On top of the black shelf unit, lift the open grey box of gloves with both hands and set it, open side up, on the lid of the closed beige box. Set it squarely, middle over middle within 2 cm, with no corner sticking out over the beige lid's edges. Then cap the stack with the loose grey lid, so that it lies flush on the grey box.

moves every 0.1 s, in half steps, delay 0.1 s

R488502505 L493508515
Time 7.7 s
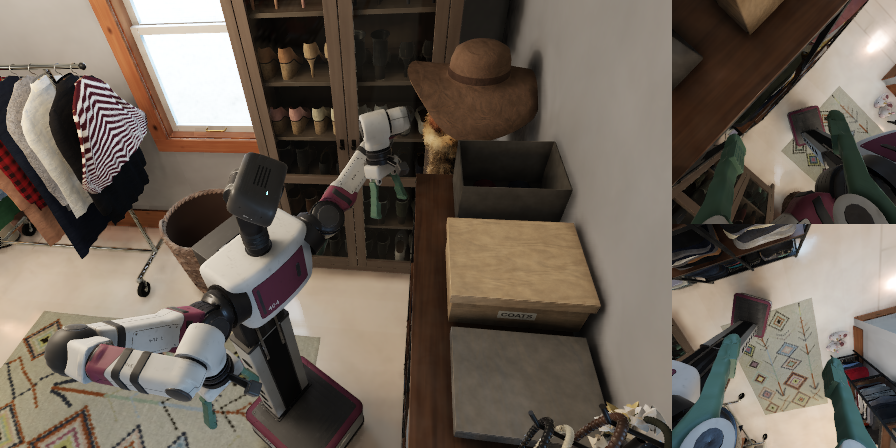C545 R430714339499600497438497422100e366662348 L521691453516594469435486425100e513678518

R489498511504502500500 L493502513498498500500
L503498514496496496488
R487500507 L525484510493488489500
L555466508488480481478
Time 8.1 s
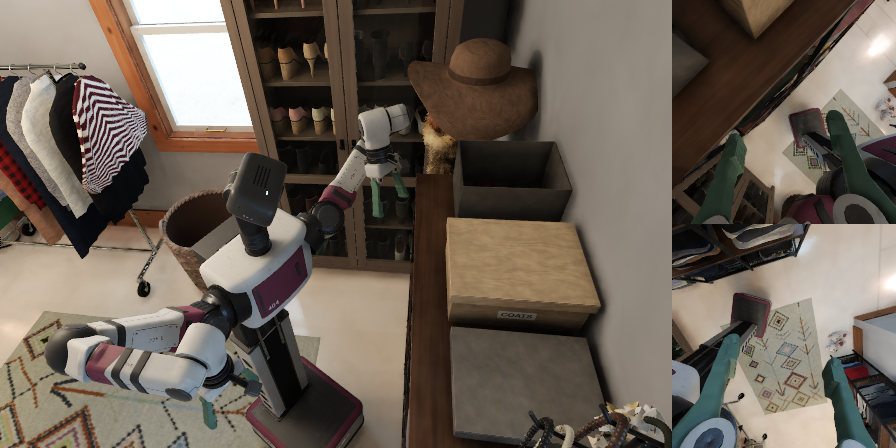C545 R430714340499600498437498422100e366661348 L523688453519593467437486424095e511677519

L577452506488476473500
L593442505487474469481
L601438506487474469500
L601436506485476469480
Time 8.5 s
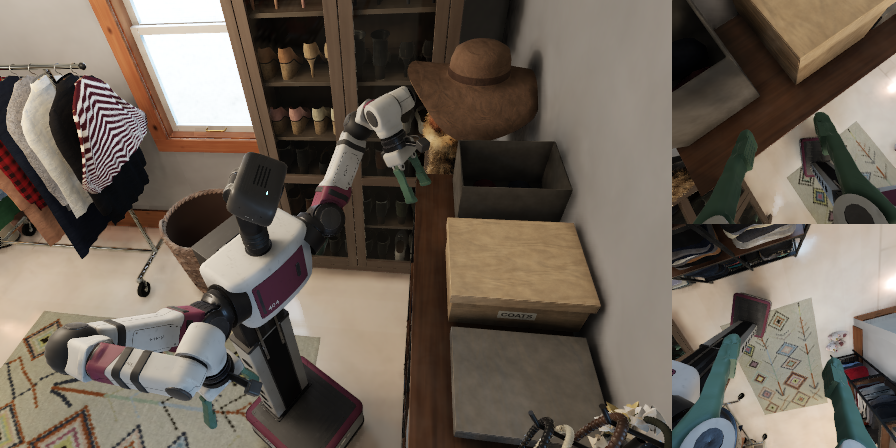C545 R430714340499600498437498422100e366661348 L542676452542584465450490414068e499668520

L603442506486480471500
L609452509488482473484
L607470513490482475500
L597488514492484479493
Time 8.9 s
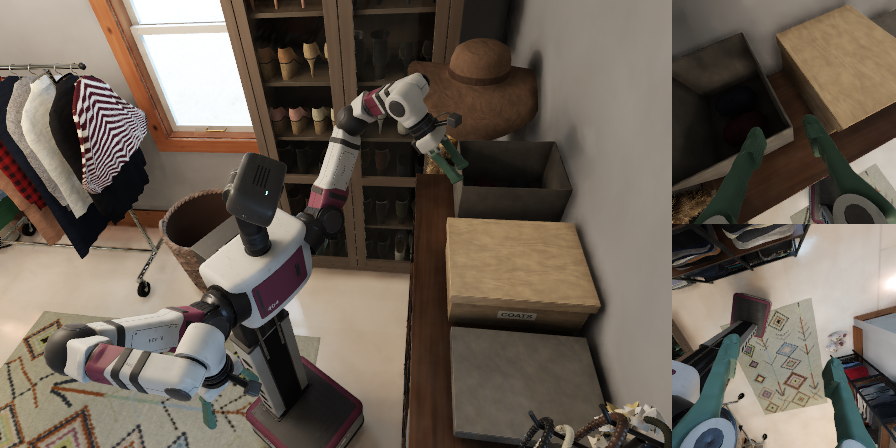C545 R430714340499600498437498422100e366661348 L566664452562571466461491408044e495659514

L573498512495488484500
L541504511
L513504507498496494500
hold
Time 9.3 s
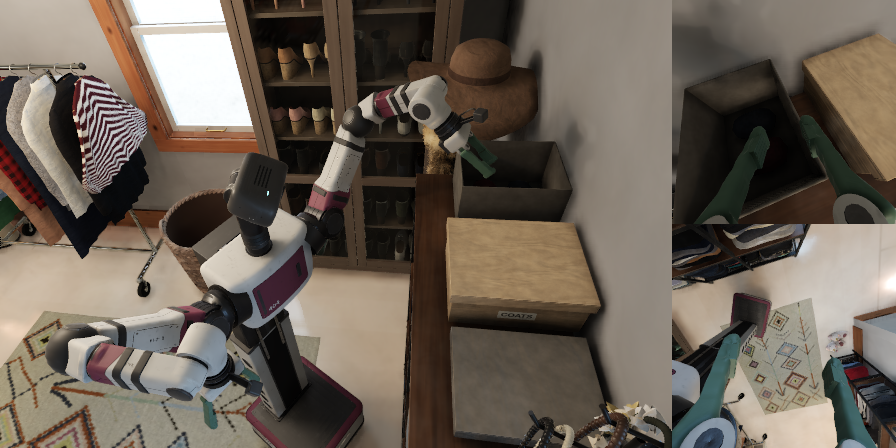C545 R430714340499600498437498422100e366661348 L582663454570564469467491406040e498657509

hold
hold
hold
hold
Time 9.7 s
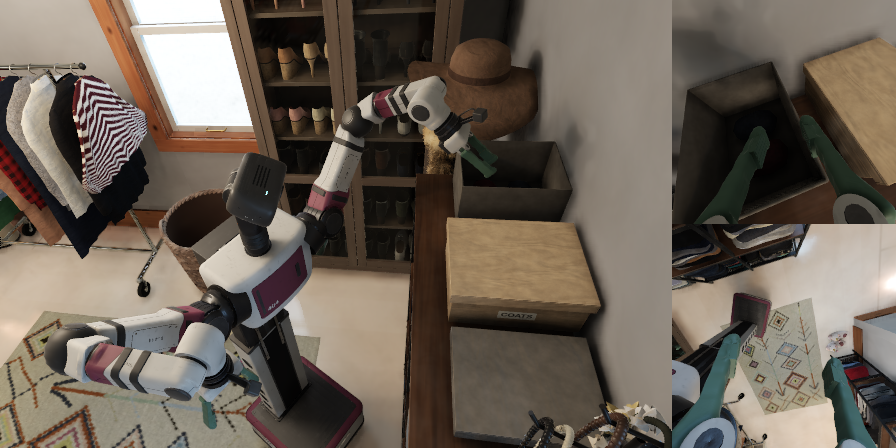C545 R430714340499600498437498422100e366661348 L581662454572563470468491406040e498657509

L493506509
L491508509
hold
hold
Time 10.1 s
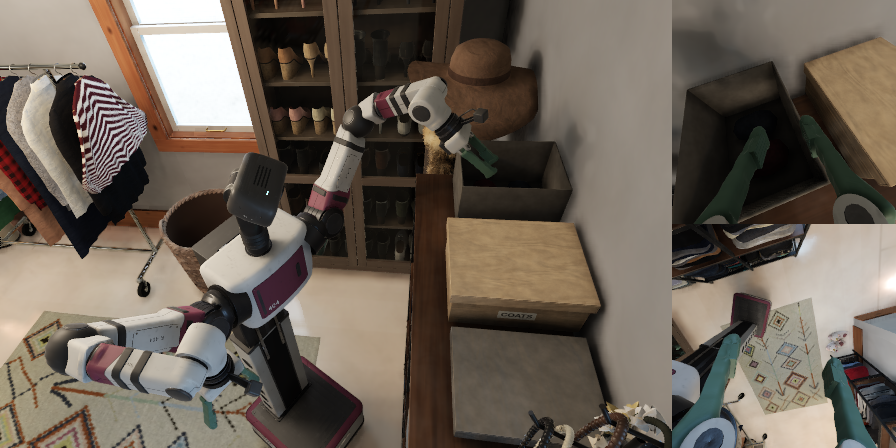C545 R430714340499600498437498422100e366661348 L582663454572563470468491406040e498657509

hold
L494506502
L502506498498502498500
L519506484494502494500
L534510473491502493500
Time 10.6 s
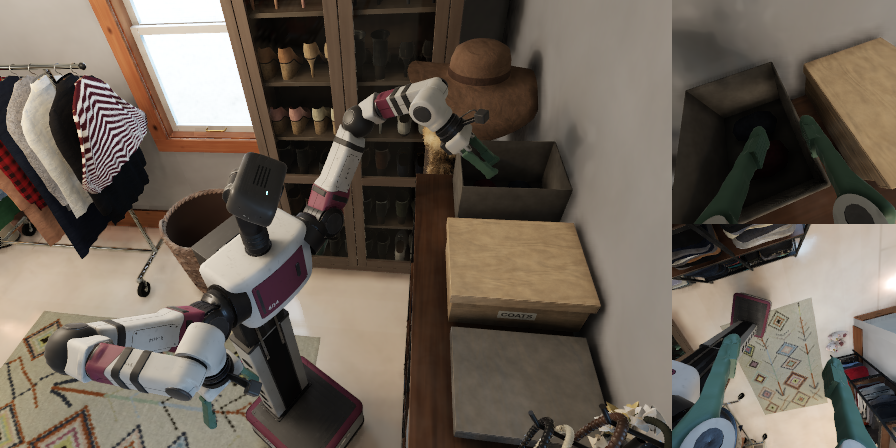C545 R430714340499600498437498422100e366661348 L583663453572562469467491406040e499657509

L538514471491502491500
L534518473491502493500
L525526486
L514534497
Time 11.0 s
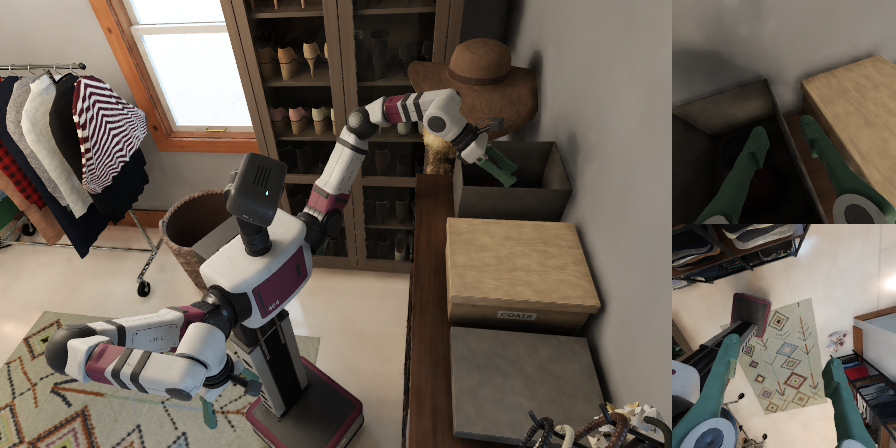C545 R430714340499600498437498422100e366661348 L593665446574557465466487407040e502655503

L508536501498502502500
L504536506
L502534506500500504500
L500530504500500504460
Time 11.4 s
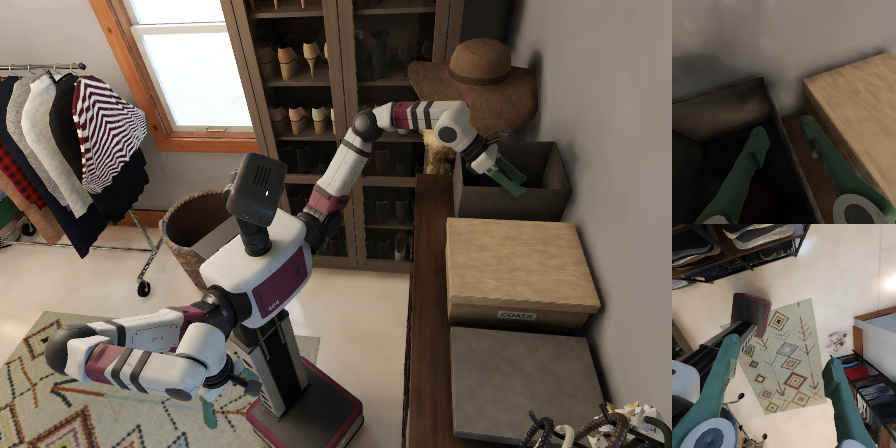C545 R430714340499600498437498422100e366661348 L598672444574557464465486407040e505657502

L496522504
L491514507
L487506507
hold
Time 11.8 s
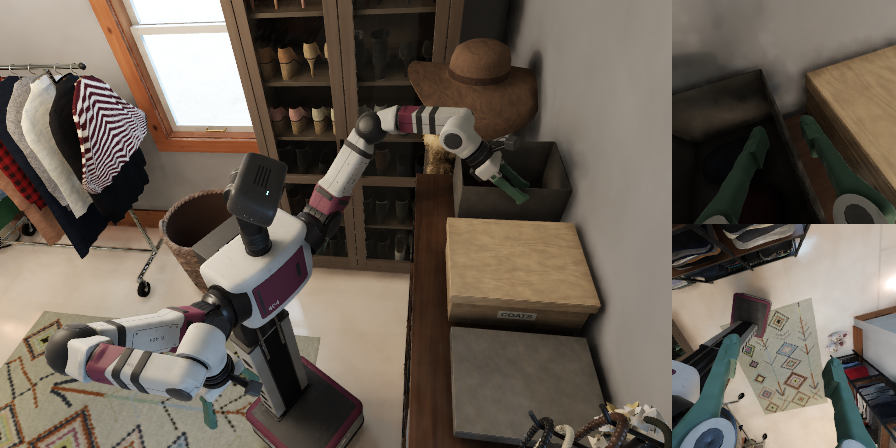C545 R430714340499600498437498422100e366661348 L600677444573558464465485407039e507658501

hold
L487504507
hold
hold
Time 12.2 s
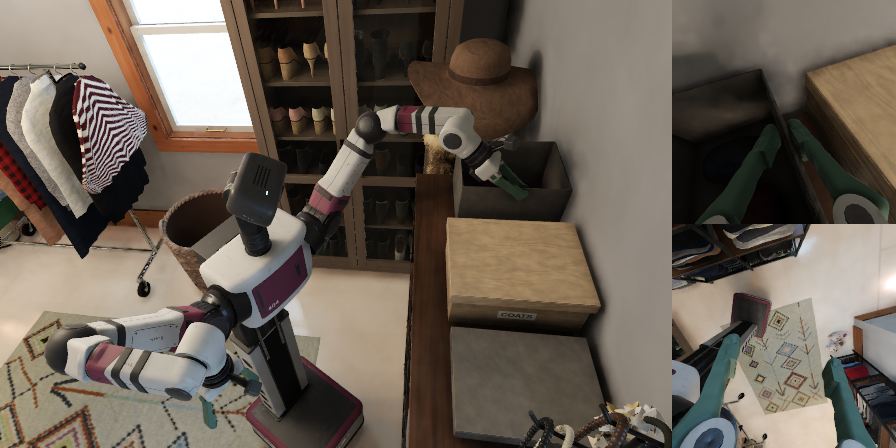C545 R430714340499600498437498422100e366661348 L600677444573558464465485407007e507658501

hold
hold
hold
L485502507
hold
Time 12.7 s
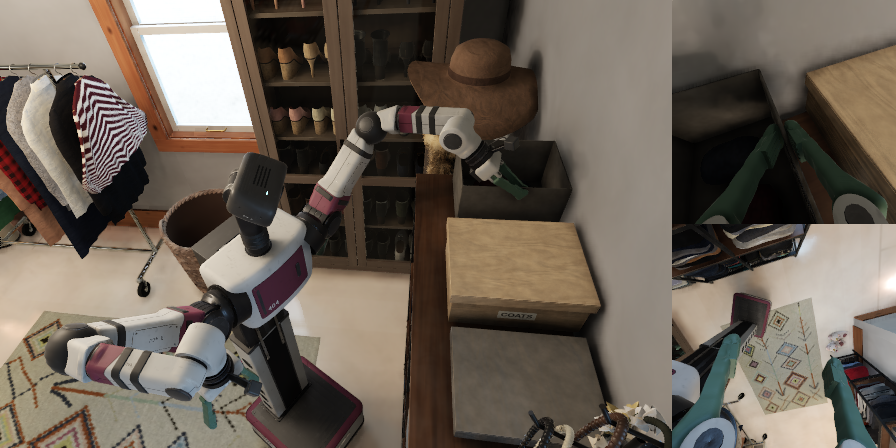C545 R430714340499600498437498422100e366661348 L600677444573558464466485407004e507657501

hold
hold
R491500511504504498500 L487502509500498500500
R495500518510510497493 L487502513500496500500
R505500532518520497500 L487502519500492500500
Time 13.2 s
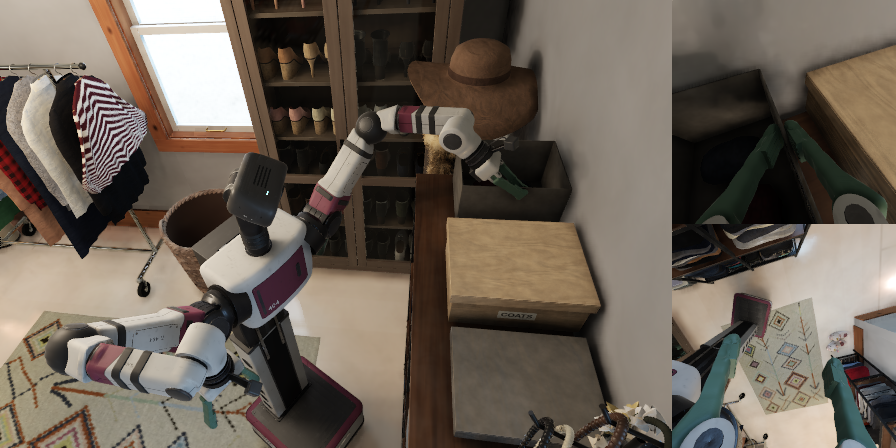C545 R430714341500600499436499423100e366661348 L600677444573558464466485407004e507657501

R516496545526528494485 L486504523498486500500
R526494554531534491500 L484504527498484502500
R533492556535538489481 L482504530498482502500
R538488551537540487500 L478504530498482502500
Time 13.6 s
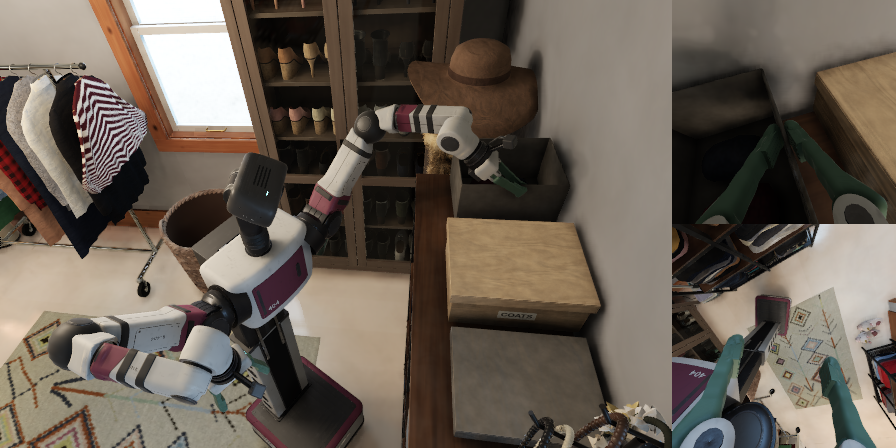C545 R436713348505599516423514438089e368659349 L600677447576558471474486404004e506657502

R540482545537538485489 L474504528498482502500
R539478539537536483500 L470504526500484502500
R541474535539536483489 L468504525500484502500
R538470529541536483500 L466504523498486502500
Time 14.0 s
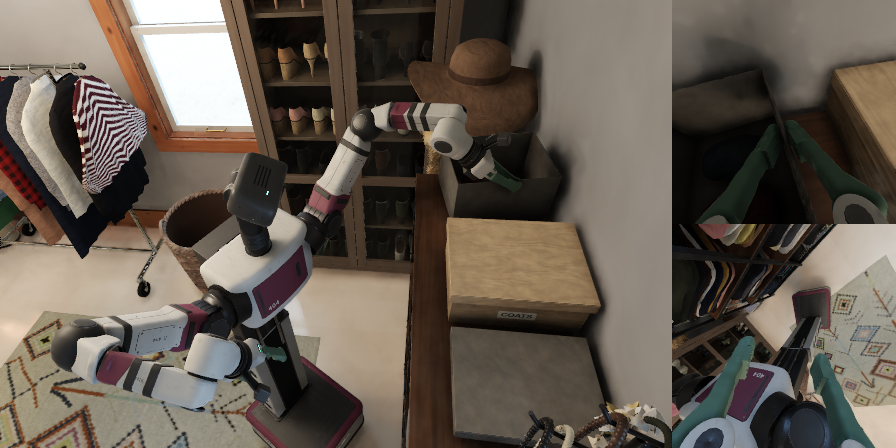C545 R447709358522590538412535468069e370659348 L598677451579558481487486402004e504656503

R536466523541536483491 L466504521498488502500
R533460517541534483500 L468504521498488502500
R529456512541532481496 L469504519498488502500
R523452506541530481500 L473502516498490500500
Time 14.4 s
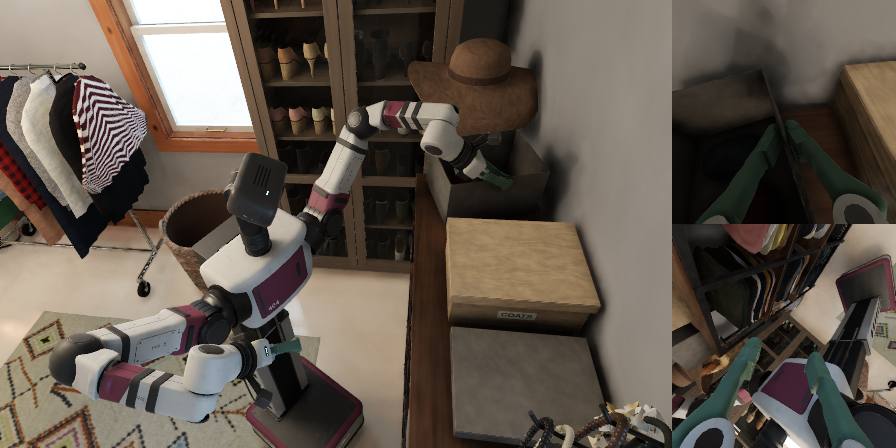C545 R458701362544572554413549505056e368664343 L593677454581558489497486401004e501655505

R518450503541530483500 L477502514498492500500
R514448497543528485500 L481502514
R507446493545526484500 L485504511498498500500
R503444490545526482500
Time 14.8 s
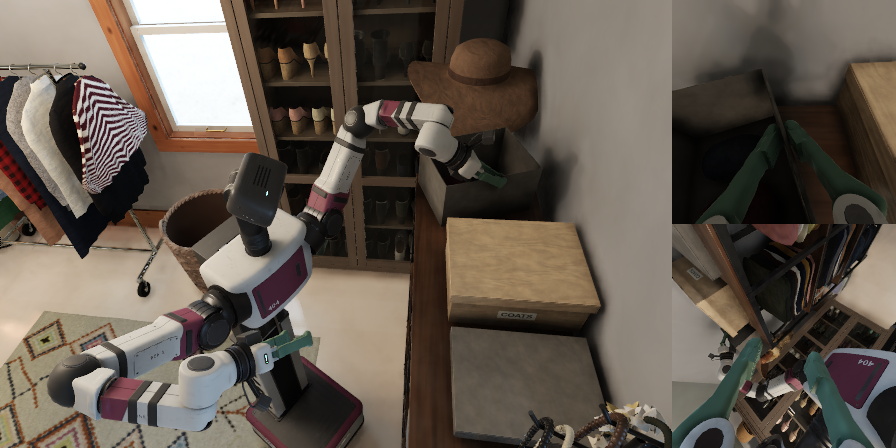C545 R466690362565546560425552540054e366673337 L590677456581558494503485401004e499655505

R497444484545524484500 L489504509498498500519
R488444481545520486500
R482446477547518486500
R478448476549518486500
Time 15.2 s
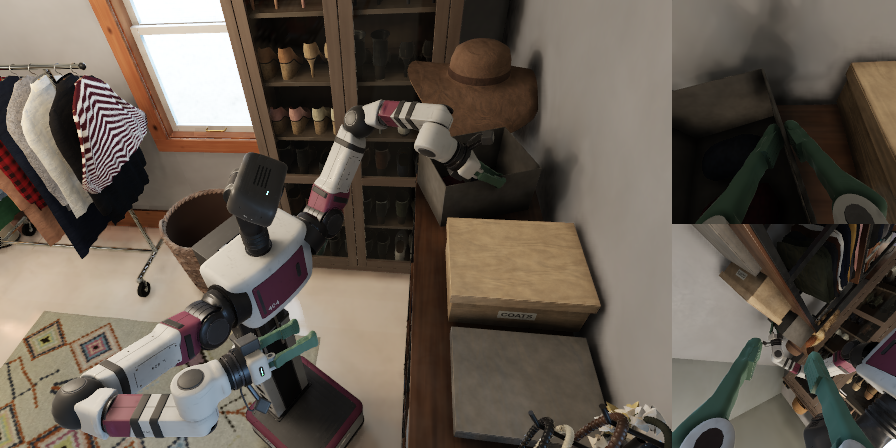C545 R472677357580517558441541569054e364684332 L590677456581558494503485401004e499655505

R476452474549516488500
R472454470549512490500
R472456470549510490500
R474460472552508492500 L491498511500500500500
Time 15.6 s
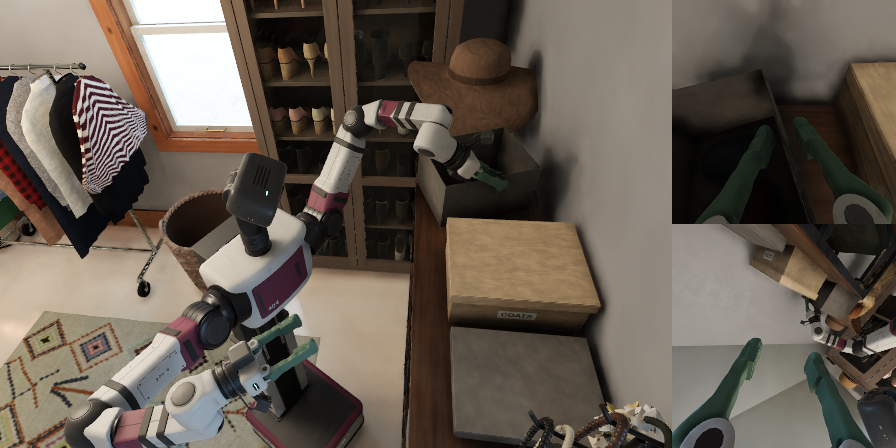C545 R474665349586488550452515587054e366696326 L590677456582558494503485401025e499655505

R478466474552506494500 L491492511502500498503
R481476483540502499500 L489488509502500496500
R480490496530500502500 L489484509502500494500
R482492501530502500500 L489482511501500492500
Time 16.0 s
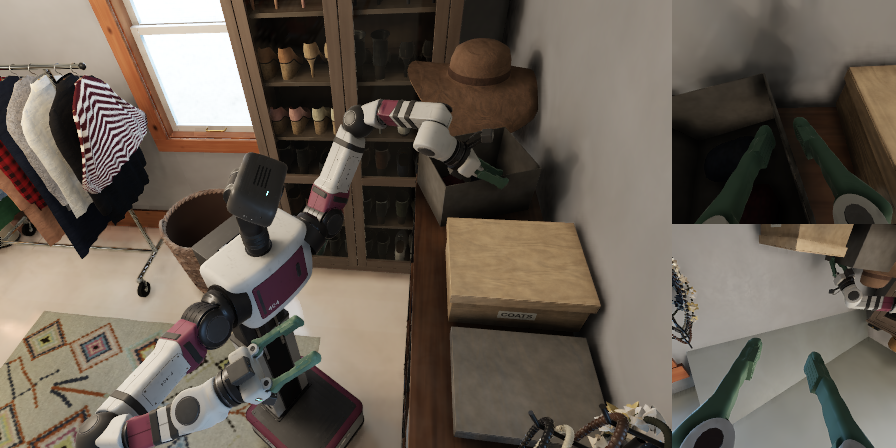C545 R477656342587470539455484588054e369700324 L590675456583556494503485401025e498654505

R490486495534504499500 L489480509501500492505
R499486486544500504500 L490474505501502492500
R505488488551494506500 L487470507503504492500
R506490496551488508500 L479468514504512494500
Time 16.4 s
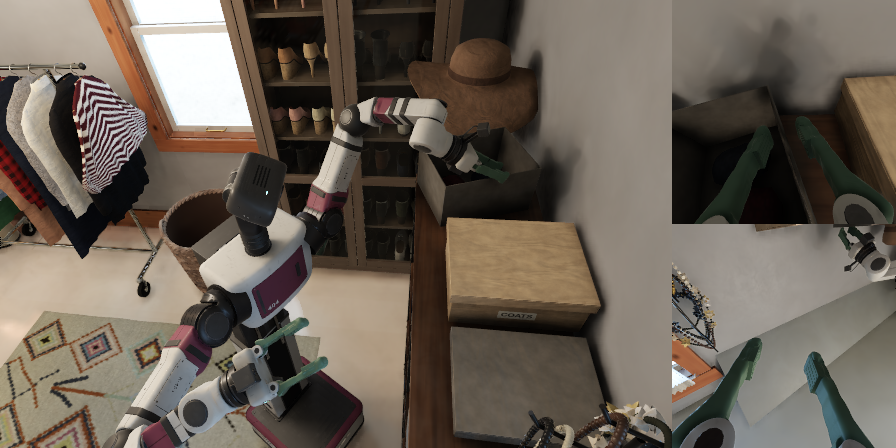C545 R480652338588461529456460580054e380713318 L589669456586550494501487401030e497653505

R507490507549484510500 L472470522502518500500
R514490519547482512500 L466468531500522502500
R520492528545480516500 L463468533500526502503
R529496536542476521500 L463468533502526502500
